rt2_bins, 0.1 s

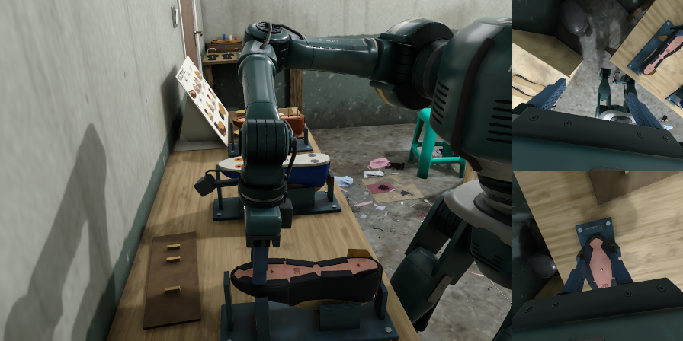R 499 -56 133, 8 -3 -100, -39 -92 0, 44. L 324 262 404, 0 0 -100, 0 -100 0, 110. Base. Camera 712 411 541, -38 -82 -43, -90 44 -5

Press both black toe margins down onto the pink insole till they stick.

0 120 131 131 129 130 128 101 128 128 128 128 128 128 0 128 128 128
